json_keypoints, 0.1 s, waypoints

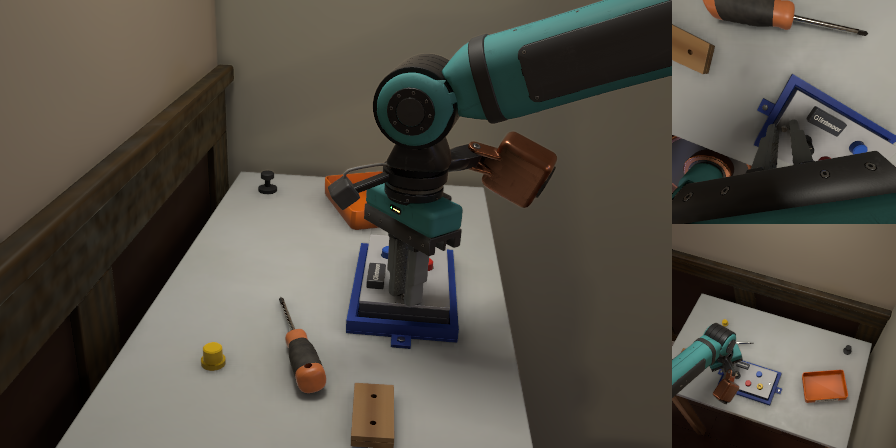R 696 36 53, 1 -1 -100, 85 -52 1, 17. Camera 498 747 470, 34 -84 -42, -92 -39 3
{"arm": {"points": [695.4, 37.0, 172.8, 680.4, 46.1, 52.7, 711.9, 26.7, 53.0]}}

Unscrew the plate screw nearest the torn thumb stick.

{"arm": {"points": [696.5, 36.1, 172.1, 684.5, 50.0, 52.1, 708.2, 21.6, 52.2]}}
